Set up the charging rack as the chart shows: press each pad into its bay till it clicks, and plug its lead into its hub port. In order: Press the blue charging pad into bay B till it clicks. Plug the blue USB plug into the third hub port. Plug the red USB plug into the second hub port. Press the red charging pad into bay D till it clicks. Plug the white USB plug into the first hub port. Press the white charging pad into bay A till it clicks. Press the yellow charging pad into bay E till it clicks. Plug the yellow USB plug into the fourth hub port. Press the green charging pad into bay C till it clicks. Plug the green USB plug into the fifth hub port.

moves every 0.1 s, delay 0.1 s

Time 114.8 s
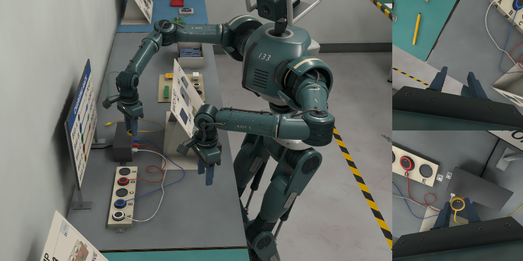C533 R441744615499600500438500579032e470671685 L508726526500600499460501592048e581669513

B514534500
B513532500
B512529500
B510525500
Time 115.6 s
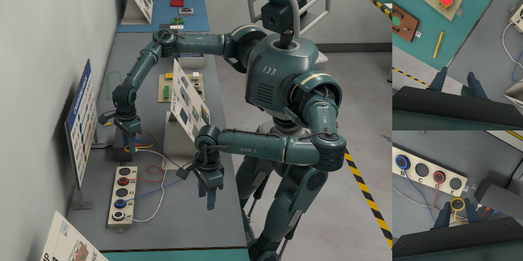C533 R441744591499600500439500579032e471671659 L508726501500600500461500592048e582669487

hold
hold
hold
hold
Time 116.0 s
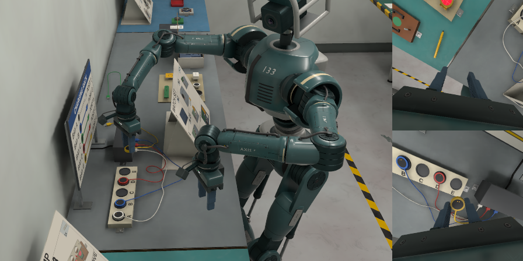C533 R441744591499600500439500579032e470671658 L508726501500600499460501592048e582669486

R493512495
R486524491500500499500
R486530490
R490529492
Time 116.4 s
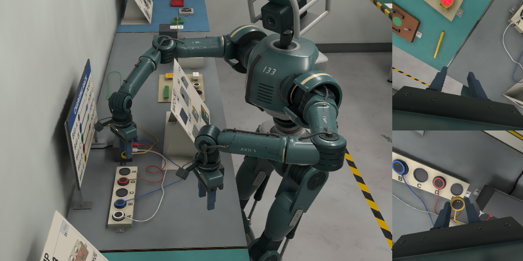C533 R438751588501600500439500579032e471675654 L508726501500600499460501592048e582669486

R495527496
R498523499
R499514500
hold
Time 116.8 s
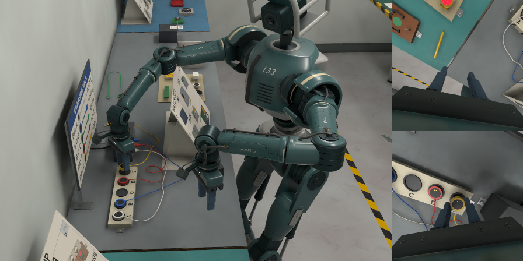C533 R436762586501600500438500579032e472683648 L508726501500600499460501592048e582669486

R500500500
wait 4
R501502500
R501505501
R501506501
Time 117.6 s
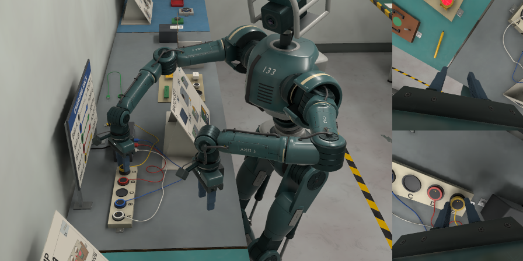C533 R436763586500600500439500579032e472684648 L508726501500600499460501592048e582669486

R500506500
R500506500
R500505500
hold
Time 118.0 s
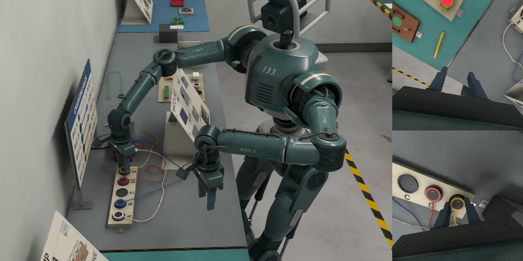C533 R436765587500600500438500579032e472686648 L508726501500600499460501592048e582669486

hold
hold
R500502500500500500511
hold
hold
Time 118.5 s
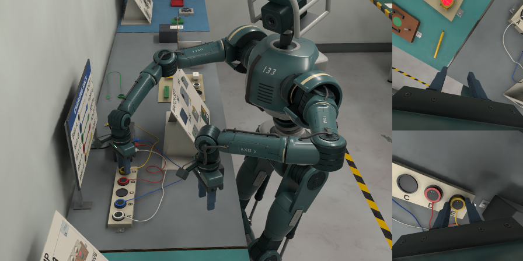C533 R436766587500600500438500579039e472686648 L508726501500600499460501592048e582669486

hold
R500498500e500495499
R500494500
R500492500500500501469
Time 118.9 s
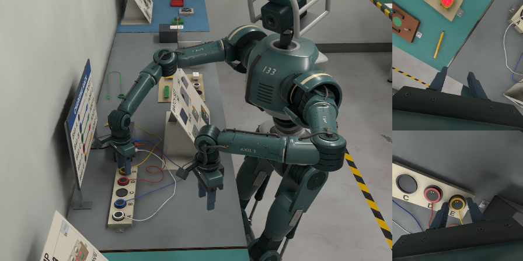C533 R436765587500600500438500579043e472685648 L508726501500600499460501592048e582669486

hold
hold
hold
hold
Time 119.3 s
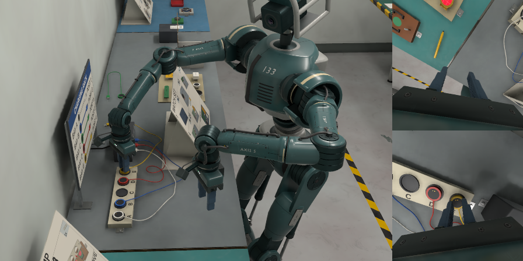C533 R436764587499600500439500579016e472684649 L508726501500600499460501592048e582669486

hold
R500502500
R500505500
R500505500
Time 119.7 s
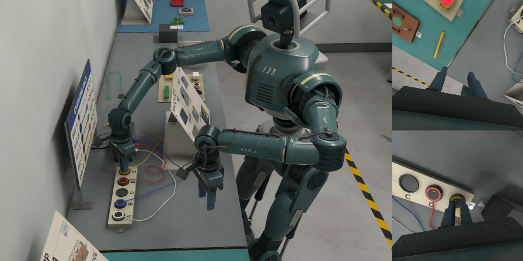C533 R436764587499600500439500579012e472684648 L508726501500600499460501592048e582669486

R500505500
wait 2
R500508500
R500511500
R500513500
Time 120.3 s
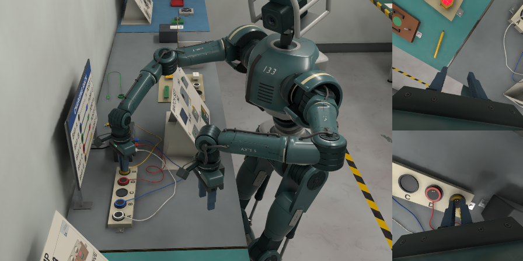C533 R436764587499600500439500579012e472684648 L508726501500600499460500592048e582669486

R500515500
hold
hold
R502497500500499499536
R504478501500500499516
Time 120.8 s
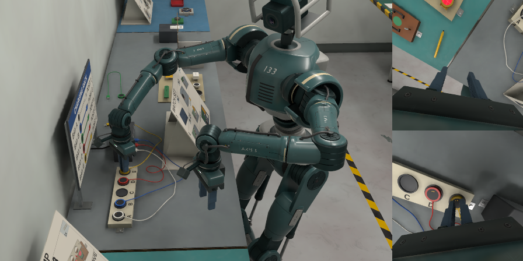C533 R436765587499600500439500579012e472685648 L509726501499600499460500592048e582669486

R502460509499503501500e495472520 Le500500500
R500455522500505501500e495470530
R491468539500509500500e496478539
R483482552500513499500e498486545
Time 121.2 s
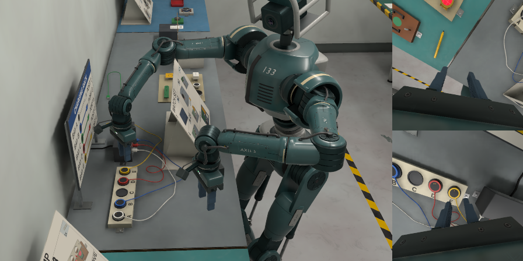C533 R437751591499600500442499581028e470676656 L508726501500600499460500592048e582669486

R481489557500514499500e501490546
R482490555500513500500e503493542
R485492547500511500500e503495532
R488494535500509500500
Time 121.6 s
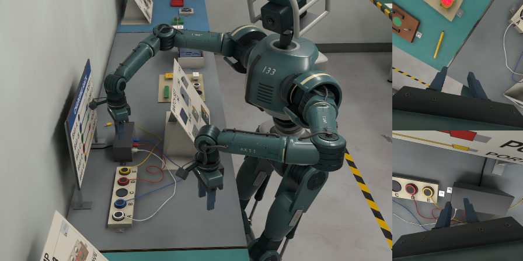C533 R429744615499600500459500591028e471671676 L508726501500600499460500592048e582669486

R493497518500505500500
R498499506
hold
hold
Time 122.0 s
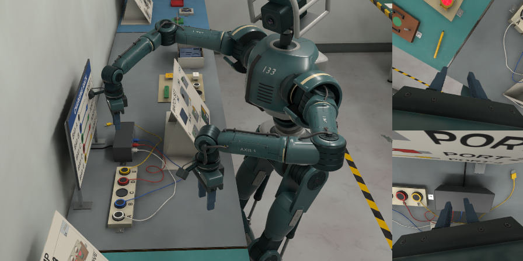C533 R426743625499600500467500594028e472670683 L508726501500600499460500592048e582669486

B500499500
B498497501
B495492504
B492486506
B488480509
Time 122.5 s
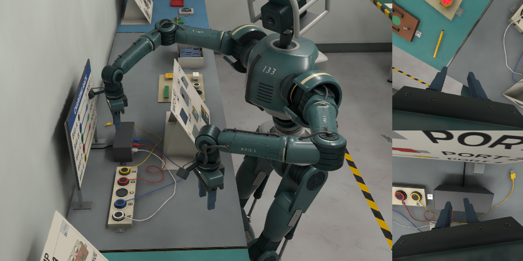C533 R426743626499600500466500594028e472670684 L509726502500600500460500592048e583669488

R500501501 B485475511
B483472512
B482469514
B481467515
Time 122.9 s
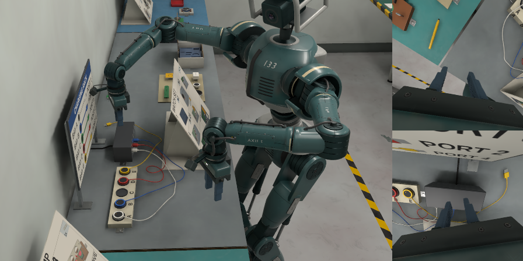C533 R428743633499600500463500593028e471670692 L514726512500600499457500590048e588669500

B480465515
B480465515
B480465515
B481468515
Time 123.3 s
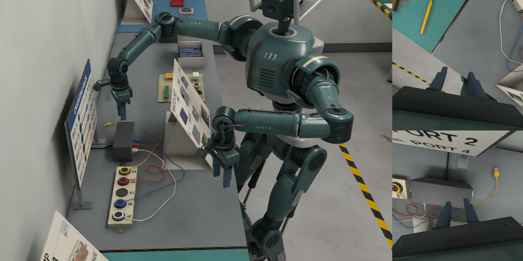C533 R429743643499600500459500591028e469670705 L521726527500600499453500588048e596669518

B483471513
B485474512
B488478510
B491483507
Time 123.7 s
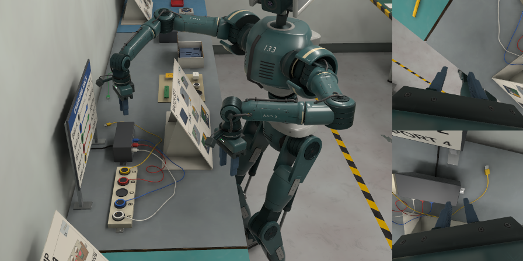C533 R430743652499600500455500589028e468670715 L526726540500600499449501586048e602669534

B494489504
B497496502
hold
hold
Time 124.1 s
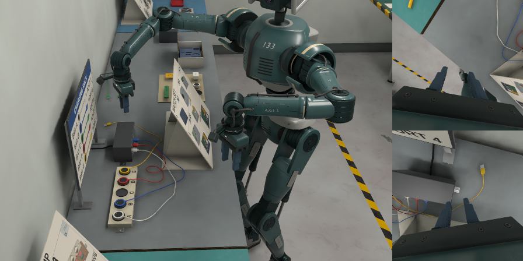C533 R430743656499600500454500589028e467670720 L528726545500600499448501585048e603669540

hold
hold
hold
hold
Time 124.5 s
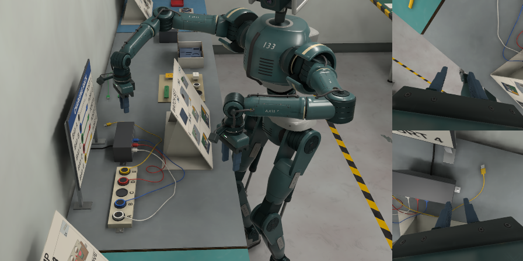C533 R430743656499600500454500589028e467670719 L528726545500600499448501585048e603669540

R488504512
R474507524
R468510530500500499500
R467510530
